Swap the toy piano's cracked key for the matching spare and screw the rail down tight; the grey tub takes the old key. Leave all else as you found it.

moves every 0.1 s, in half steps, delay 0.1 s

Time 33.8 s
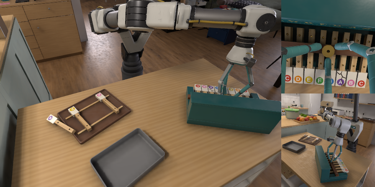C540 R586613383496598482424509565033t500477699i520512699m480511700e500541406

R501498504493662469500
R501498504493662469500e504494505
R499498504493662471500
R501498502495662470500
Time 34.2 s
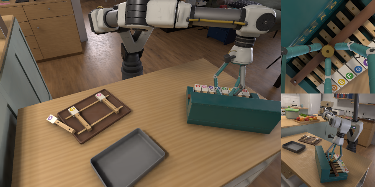C540 R586613383497598481504519598033t500477699i520512699m480511700e500540407

R501498502495662470500
R501498502493662469500
R501496504493654471500t500502500i498499500m503499500
R501496504496612478500t500504500i496497500m505498500
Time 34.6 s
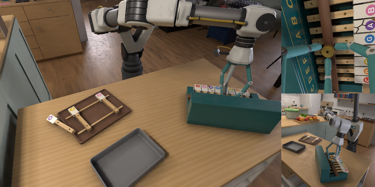C540 R586613383496598481581514558033t500477699i520512699m480511700e500538407

R501498502498566488500t500504500m505498500
Rt500504500i496498500m503498500
R499500504499510498500t500502499i497498499m504497498
Rt500506498i492496497m509493496
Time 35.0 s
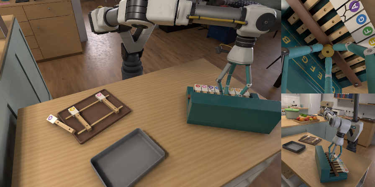C540 R587612383496598482597508523025t500481700i516509699m484510700e500538408

Rt500507498i492495497m510493496
Rt500507498i492495497
Rt500508498i491495497m511492496
Rt500509497i489494496m513491495
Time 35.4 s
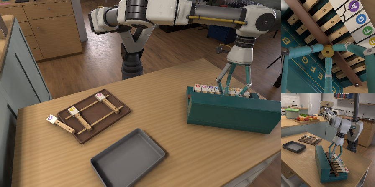C540 R586613383497598481597508522023t500482699i515508699m485510699e500537408

hold
hold
R501498504503454510500
R501498504503406518500e506508500
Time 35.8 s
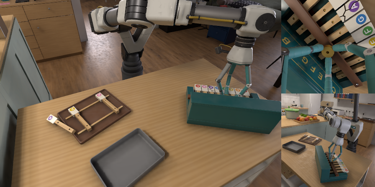C540 R586613383497598481597508523022t500482698i514509698m484510699e500537408

R501498504506368525500t500508498i491493497m512492496
R501496502504354528500t500505499i497495499m509496497
R501498502504348528500i498495499
R501498502505346530500
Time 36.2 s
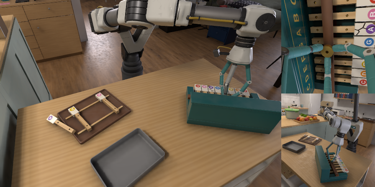C540 R587613383497598482560517578023t500481699i514509699m484508699e500538408

R499498502505346530500i496495498m508498498
R499498502505346530500
R501498502507346529500
R501498502507346529500i495494498m506497499
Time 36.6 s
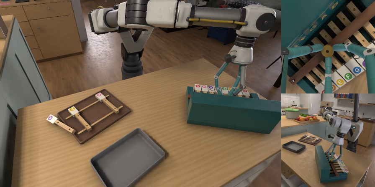C540 R586612383497598481479518596023t500481699i515509699m486509698e500540407

R501498502505346530500
R501498502505344530500
R501498502505344530500
R501498502505344530500
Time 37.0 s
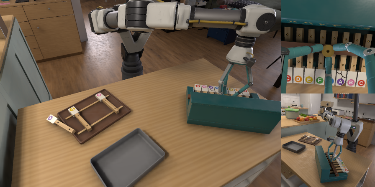C540 R586612383496598481412506548022t500482699i516509699m486509699e500541406

R501498502507346529500
R501498502507346529500i493492497
R501500504507346529500e504506501
R503498503504344528500
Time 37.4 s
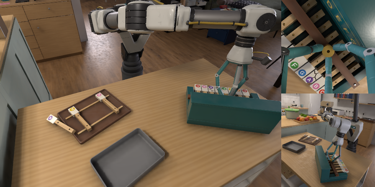C540 R586612383496598482406490466022t500482699i516510700m486510699e500543406

R503498503504344528500
R501498504505344530500t500505498i492490495m508494497
R501498504505346530500t500506498i491489495m510493496
R502498506507346529500m511493496
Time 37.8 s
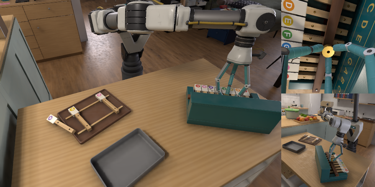C540 R586612383497598481465481408022t500483698i515510699m485509699e500543405

R502498506507346529500m511494496
R502498506507352529500t500505499i494492497m508495497
R502498506504392522500t500502500i498497499m503498499
R501500504502436512500t500500499i500501500m498500500
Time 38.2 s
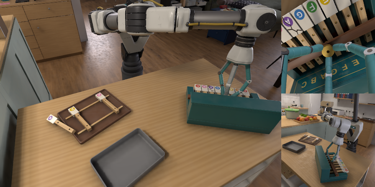C540 R586612383497598482546485412022t500482698i515509699m486510699e500544405

Rt500499499i501501500m498501500
Rt500498499i502501500m498501500
Rt500499500
R501498502500506500500
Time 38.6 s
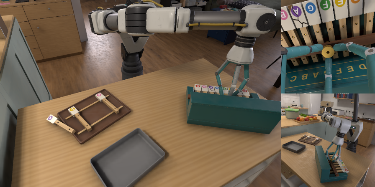C540 R587613383497598482562487422027t500480697i517510699m483511699e500545405

R501498502498540494500t500501500
R501496504496578487500t500501500
R501496504496608480500
R499496502497622476500i501501500m499500500
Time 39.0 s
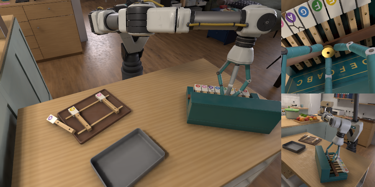C540 R587612383496598481541485410027t500481698i517511699m483511699e500545405

R500498500506628477500
R499498496515626479500
R498500494525604484500t500498501m498501500
R498502492528574490500t500498502i500499501m502498500
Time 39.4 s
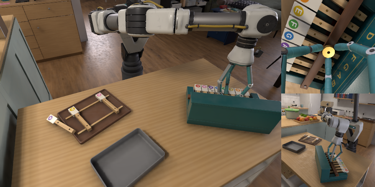C540 R587612383497599488473487404028t500481698i518512699m482511699e500545405

R499500496523544493500t500501502i498498501m504497500
R500500500t500503501i497497501
Rt500505500i496497500m504498500
Rt500502499i498499499m502499499
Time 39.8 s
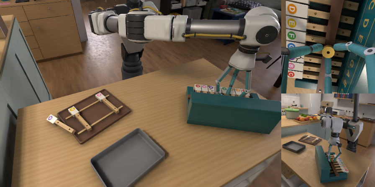C540 R586613383500600500450500414025t500481700i517510700m484509700e500549403

Rt500505498i493496497m507495497
Rt500509497i488493495m512492495
Rt500509497i487492495m513492495
R501496504500494500500i488493496
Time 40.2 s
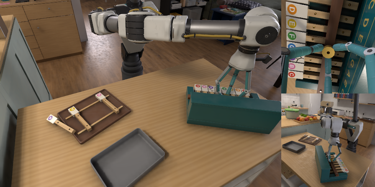C540 R586613383500600500449500414022t500483699i516509699m485509699e500549403

R501496504500470500500
R501496504500442500500
R499496504500422500500i488494496
R499496502500412500500
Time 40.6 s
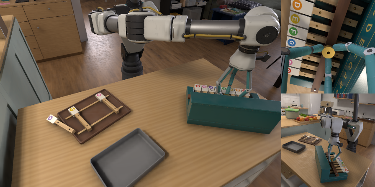C540 R586613383500600500466500406022t500483699i515509699m485509699e500549403

R501494502500416500500
R501494502500428500500
R501496504500450500500
hold
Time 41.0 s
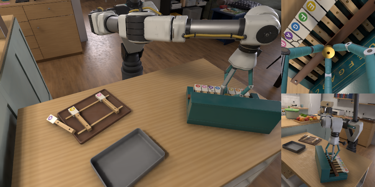C540 R586612383500600500509500400022t500483699i515509699m485509699e500550403

hold
hold
hold
hold
R501480502
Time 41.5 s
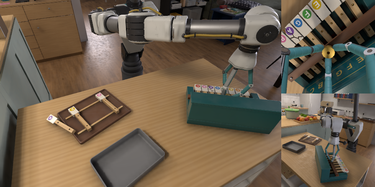C540 R586612383500600500517500401022t500483699i515509699m485509699e500550403

R497462503
R478448509500502500500e480470497
R453446516500504500500
R414460526500508500500
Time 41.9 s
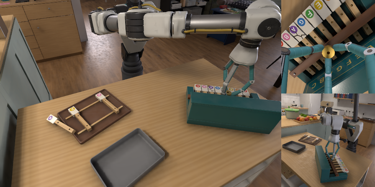C540 R585607383500600500516500401022t500483699i515509699m485509699e499547404

R381480535500510500500
R358500542500512500500
R347516548500512500500
R343528549502512499500
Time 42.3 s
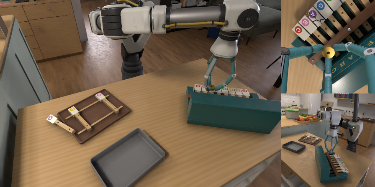C540 R567604388500600499511499401022t500483699i515509699m485509699e481542396

R343538549502512501500
R349552547502512501500e353524475
R363566543501512502500
R394580536501510502500
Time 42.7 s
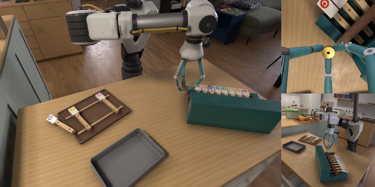C540 R543611395501600499505499400022t500483699i515509699m485509699e456544389

R428586526502510501500i488495496
R461578516
R484560509t500506499i491496498m510494497
R493536506t500502499i497498499m504498499
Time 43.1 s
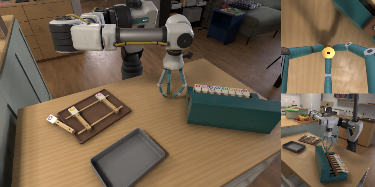C540 R531624399501600500500500400022t500483699i515510699m485509699e443550388

R499518504t500499500i501500500m499500500
Rt500499500i501500500m499501500
Rt500498500i501501500m499501500
Rt500498500i502501500m498501500
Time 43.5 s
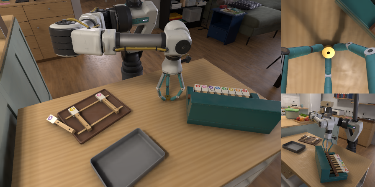C540 R530628399500600500499500400025t500482699i517510699m483510700e442553387

Rt500496500i503502500m497502500
hold
Rt500497500i502501500m498501500
hold
Ri501500500m499500500
